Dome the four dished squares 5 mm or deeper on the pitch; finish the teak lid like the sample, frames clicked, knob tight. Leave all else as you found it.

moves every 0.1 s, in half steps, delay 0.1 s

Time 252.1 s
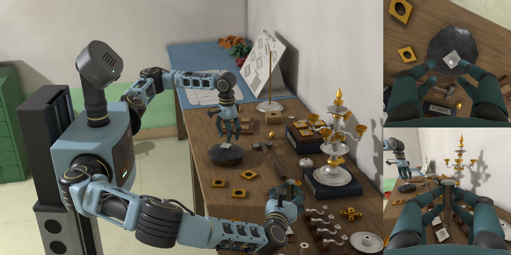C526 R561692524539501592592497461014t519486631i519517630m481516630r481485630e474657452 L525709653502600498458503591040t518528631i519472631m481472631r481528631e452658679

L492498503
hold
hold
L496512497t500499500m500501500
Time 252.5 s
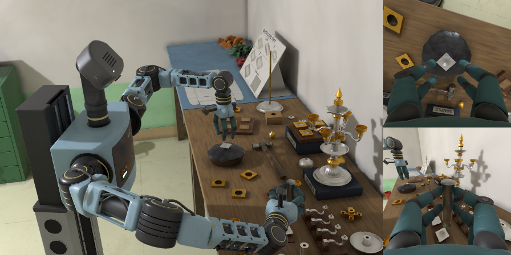C526 R561693524539502592592497461014t519486631i519517630m481516630r481485630e474657452 L523709655501600499465501594040t518528631i519472631m481472631r481528631e450656680

L499526496t500494499i500508499m500508499r500492499
L499540494502500500500t500498500i500503500m500503500r500498500
L499546494t500493498i500510498m500510498r500490498
L497544495t500501500i500499500m500499500r500501500
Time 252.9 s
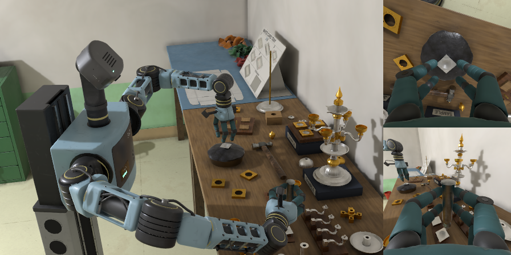C526 R561692524539502592592497461014t519486631i519517630m481516630r481485630e474657452 L523712654500600499465501594032t518524631i519476630m481476631r481524631e450657679

L496534497i500498501r500502501
L496520499500500500500r500504501
hold
L498502500t500501500
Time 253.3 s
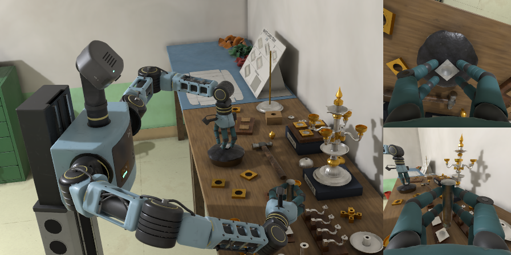C526 R561692524539502592592497461014t519486631i519517630m481516630r481485630e474657452 L523719654500600500465500594033t518525631i519476631m481476631r481524631e450657679

hold
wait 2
Lt500496500i500505500m500504500r500495500
hold
Lt500496500i500505500m500504500
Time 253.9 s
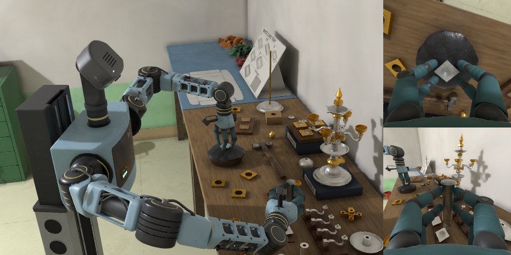C526 R561692524539502592592497461014t519486631i519517630m481516630r481485630e474657452 L523719654500600500465500594033t518525631i519476631m481476631r481525631e451657679

Lt500496500i500505500m500504500r500495500
Lt500496500i500505500m500504500r500495500
Lt500496500i500505500m500504500
Lt500496500i500505500m500504500r500495500
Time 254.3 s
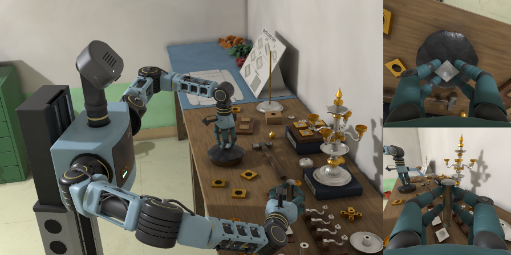C526 R561692524539502592592497461014t519486631i519517630m481516630r481485630e474657452 L523719654500600500465500594021t518519631i519482631m481481631r481518631e451657679

Lt500496500i500505500m500504500r500500501
Lt500496500i500505500m500499500r500501500
Lt500496500i500505500
Lt500496500i500500499
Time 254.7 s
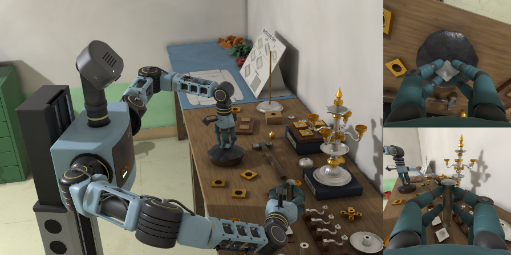C526 R561692524539502592592497461014t519486631i519517630m481516630r481485630e474657452 L523719654500600500465500594011t518514631i519487631m481483631r481517632e451657679

Lt500496500
Lt500495500
Lt500495500
Lt500495500
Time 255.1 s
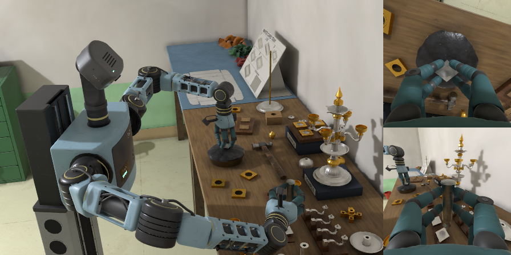C526 R561692524539502592592497461014t519486631i519517630m481516630r481485630e474657452 L523719654500600500465500594008t518511631i519487631m481481631r481518631e451657679

Lt500498499m500501500r500499500
Lt500496498i500506498m500506498r500493498
Lt500494497i500509497m500509497r500490497
hold
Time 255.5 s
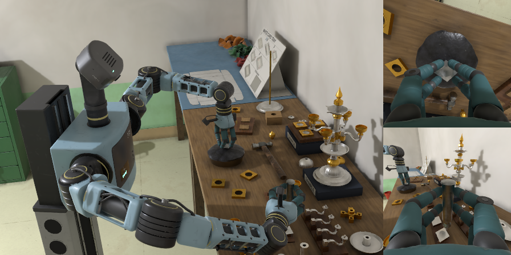C526 R561692524539502592592497461014t519486631i519517630m481516630r481485630e474657452 L523719654500600500465500594005t518508631i519487630m481482631r481517631e451657679

hold
L501472496500502500500m500505499
L504448488500506500500
L518434458498518500500t500497499i500504499m500504499r500497499
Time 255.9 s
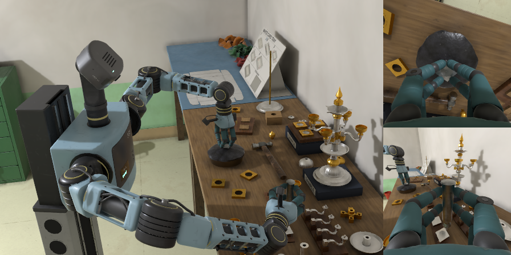C526 R561692524539502592592497461014t519486631i519517630m481516630r481485630e474657452 L523719654500600500465500594000t519506630i519490630m481486630r481512630e451657679

L535442422494532497500i500503499m500503499r500498499
L552468390492546497500i500504499m500504499r500497499
L562494376492554497500i500505498r500496499e607552459
L565510368494558499500t500496499m500505499e615550444
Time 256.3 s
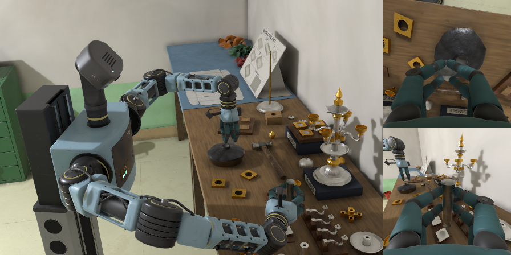C526 R561692524539502592592497461014t519486631i519517630m481516630r481485630e474657452 L528709643501600497480503598000t519506630i519490630m481486630r481512630e459662677

L566514364496560497500m500505498e615544431
L566516362496560497500e613540419
L566516362499560496500t500497498
L566518364501562496500
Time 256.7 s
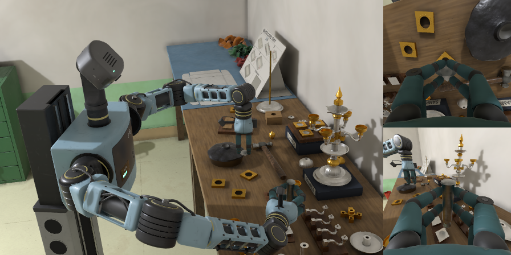C526 R561692524539502592592497461014t519486631i519517630m481516630r481485630e474657452 L540711621499600494515506599000t519506631i519490630m481486630r481512630e478670667

L566518364505562495500
L566518366505562495500
L560516373507560495500
L549514394507550495500
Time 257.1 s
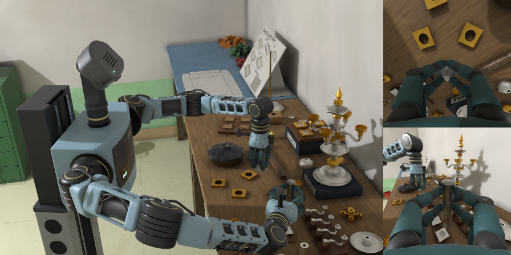C526 R561692524539502592592497461014t519486631i519517630m481516630r481485630e474657452 L552714598498600496549504587000t519506630i519490630m481486630r481512630e494674649

L538510420507538495500
L521506452503522496500
hold
Li500504499m500503499r500497499
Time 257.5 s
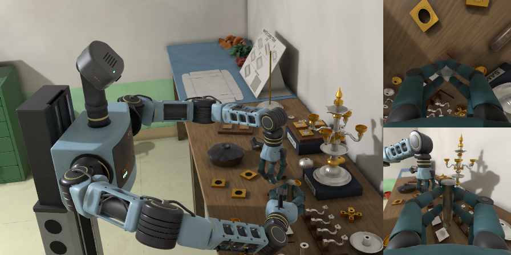C526 R561693524539501592592497461014t519486631i519517630m481516630r481485630e474657452 L559717583499600501569500573000t519506630i519490630m481486630r481512630e502673633

Lt500498499i500502499m500502499r500498499
L500500502500500498500
hold
L498498502
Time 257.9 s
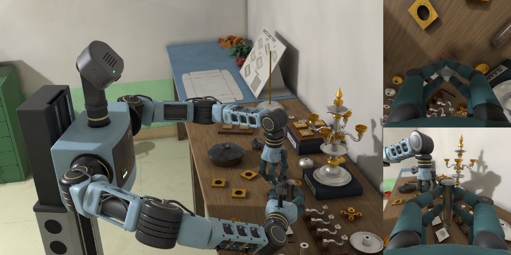C526 R561692524539501592592497461014t519486631i519517630m481516630r481485630e474657452 L559717582500600500570500572000t519506630i519490630m481486630r481512630e502673632

L498506502500502500500
L497524504500504500500
L497544506500506500500
L497560506500506500500
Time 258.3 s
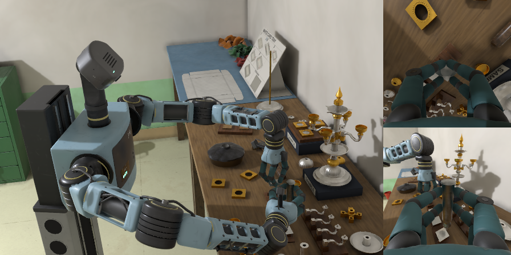C526 R561692524539501592592497461014t519486631i519517630m481516630r481485630e474657452 L560719582500600500571500571000t519506630i519490630m481486630r481512630e502674632

L497562504
L495554503
L496538501498502498500
hold
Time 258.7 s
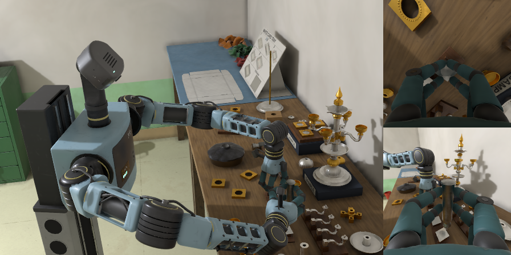C526 R561692524539501592592497461014t519486631i519517630m481516630r481485630e474657452 L560729583500600501572500569000t519506630i519490630m481486630r481512630e501678632

hold
L498500502500500500500
hold
L498498500
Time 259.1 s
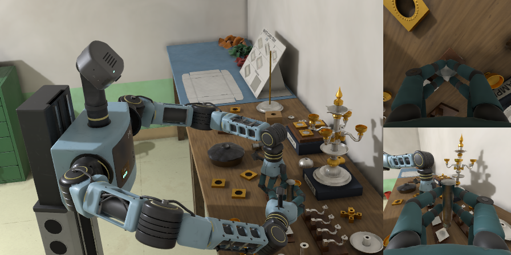C526 R561692524539501592592497461014t519486631i519517630m481516630r481485630e474657452 L559731583500600500573500569000t519506630i519490630m481486630r481512630e501679633

hold
Lt499503500i500499500m500499500r500502500
Lt499512501i500491501m500494501r500508501
Lt500517501i500486501m500491501r500511501
Lt500514501m500491501r500510501
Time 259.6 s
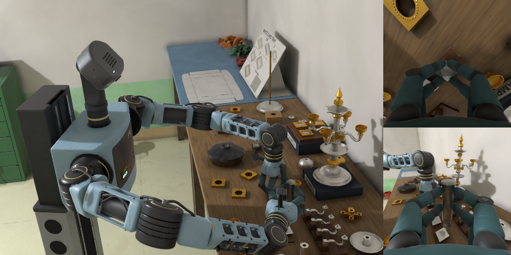C526 R561692524539501592592497461014t519486631i519517630m481516630r481485630e474657452 L560731583500600500573500569005t518510630i519488630m481484630r481514630e501679633

hold
Lt500503500
Lm500499500
hold
hold
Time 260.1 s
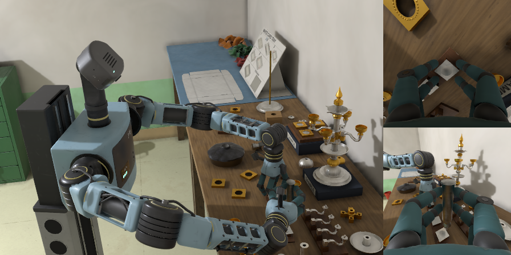C526 R561692524539501592592497461014t519486631i519517630m481516630r481485630e474657452 L560731583500600500573500569031t519524631i519476631m481476631r481524631e501679633

L498468498t500502500i500498500m500498500r500502500
L498440488e512470490
L499426447
L500436403500496500500
Rt499528484i501457469m501457468r501542466 L501462367
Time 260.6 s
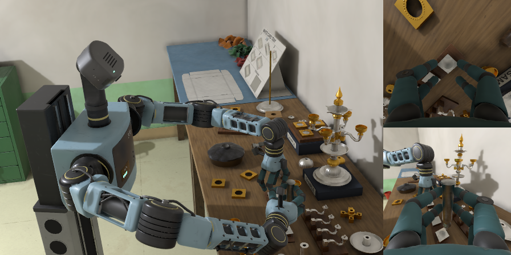C526 R561692524539501592592497461014t519486631i519517630m481516630r481485630e474657452 L560724580501600500573500569035t519526631i519475631m481474631r481525631e502675631

L502486355500494500500
L500502373
L498508403500496498500
L498508443
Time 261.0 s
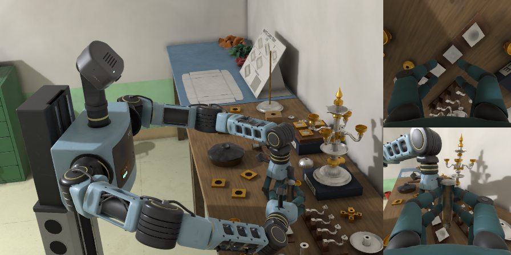C526 R561693524539501592592497461014t518486631i519517630m481516630r481486630e474657452 L561719558499600500571500571035t519526631i519474631m481474631r481526631e506672611

L498504473
hold
hold
hold
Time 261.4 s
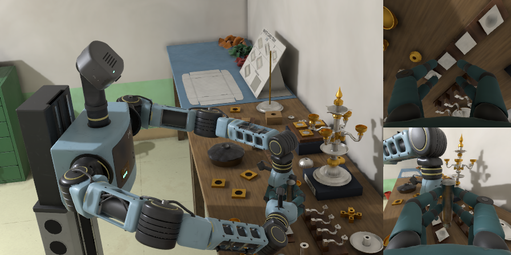C526 R561692524539501592592497461014t518486631i519517630m481516630r481486630e474657452 L560720550500600500570500571035t519526631i519474631m481474631r481526631e505671603

hold
hold
L497500506
hold
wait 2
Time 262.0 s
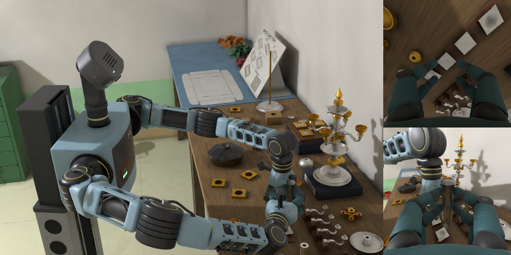C526 R561692524539501592592497461014t518486631i519517630m481516630r481486630e474657452 L561721550500600500570500571035t519526631i519474631m481474631r481526631e505671604

L498498502
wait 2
L496512501500498500500
L494526501
L494542501
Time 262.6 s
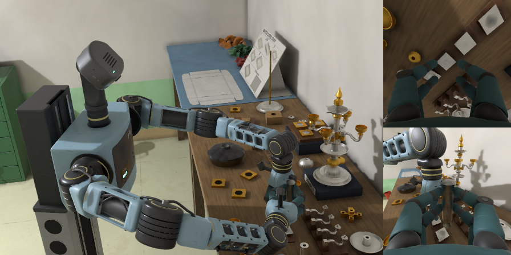C526 R561692524539501592592497461014t518486631i519517630m481516630r481486630e474657452 L561722550500600500570500572035t519526631i519474631m481474631r481526631e505671604

L494548501498498500500
L496546501
L496536501
L498522502
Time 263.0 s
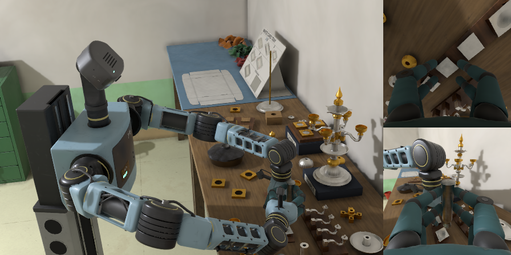C526 R561692524539501592592497461014t518486631i519517630m481516630r481486630e474657452 L560730550500600500569500572035t519526631i519474631m481474631r481526631e505675604

hold
hold
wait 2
Lt500495500i500504500m500505500r500495500
hold
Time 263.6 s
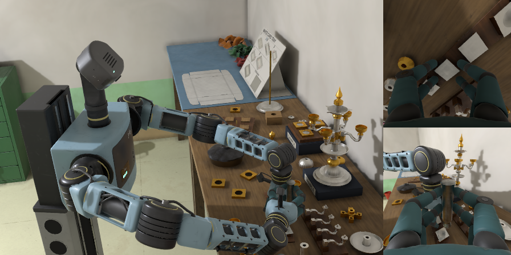C526 R561692524539501592592497461014t518486631i519517630m481516630r481486630e474657452 L560732550500600500569500572035t519526631i519474631m481474631r481525631e504676604

Lt500495500i500504500
Lt500495500i500504500m500505500r500495500
Lt500495500i500504500m500505500r500496500
Lt500495500i500504500r500496500
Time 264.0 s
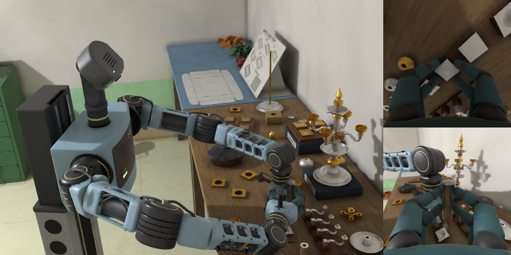C526 R561692524539501592592497461014t518486631i519517630m481516630r481486630e474657452 L560732550500600500569500572023t519519631i519479631m481480631r481520631e504676604

Lt500495500i500504500m500505500r500496500
Lt500495500i500504500m500505500r500496500
Lt500495500i500504500r500496500
Lt500495500i500504500m500505500r500496500
